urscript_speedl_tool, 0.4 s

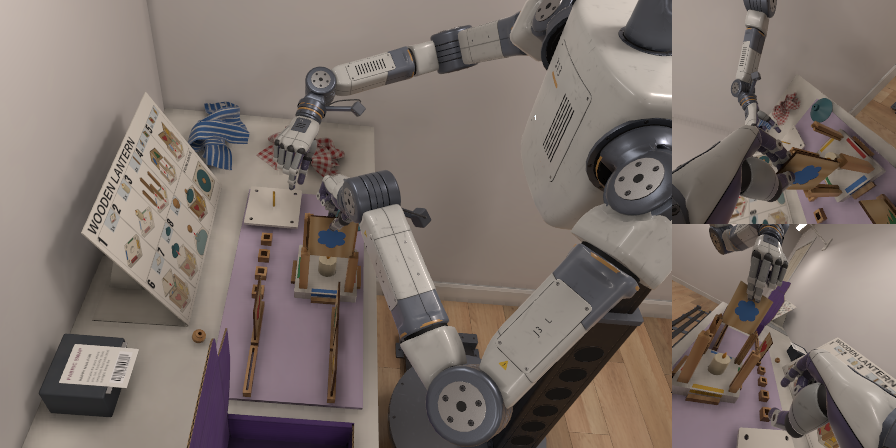R -16 845 931, -9 90 -42, -36 -42 -83, 19, tips 15 23 125, 15 71 125, 7 44 74, -10 40 66, -21 39 59. L 60 765 736, -32 94 8, -6 6 -100, 0, tips 16 -40 124, 25 -53 125, 8 -53 125, -10 -40 61, -21 -38 54. Base. Camera 997, 6 72 69, 100 -8 0

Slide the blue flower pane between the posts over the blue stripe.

speedl(in_tool([0.000, 0.000, 0.000, 0.00, 0.00, 0.00]), a=5) # right
rq_move(204) # right
set_thumb([0.000, 0.000, 0.000]) # right
set_index([0.000, 0.000, 0.000]) # right
set_middle([0.000, 0.000, 0.000]) # right
set_ring([0.000, 0.000, 0.000]) # right
set_little([0.000, 0.000, 0.000]) # right
speedl(in_tool([0.016, 0.003, 0.046, 0.00, 0.00, 0.00]), a=5) # left
rq_move(255) # left
set_thumb([0.000, 0.000, 0.000]) # left
set_index([0.000, 0.000, 0.000]) # left
set_middle([0.000, 0.000, 0.000]) # left
set_ring([0.000, 0.000, 0.000]) # left
set_little([0.000, 0.000, 0.000]) # left
set_base([0.000, 0.000, 0.000])
